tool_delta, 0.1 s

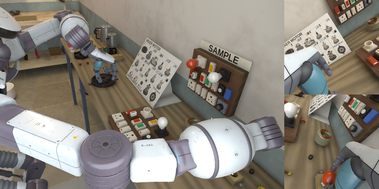R 349 616 548, 0 100 1, 7 -1 100, 23, tips 21 27 153, 23 87 155, 8 54 93. L -163 515 945, 0 100 0, -89 0 -45, 31, tips 21 -23 153, 21 -93 155, 9 -55 93. Camera 686, 2 54 84, 100 -4 0

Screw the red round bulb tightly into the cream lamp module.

R501500481500500500483t501514497i501486497m500499497 L500500500500500500501t500501500i500500500m500500500
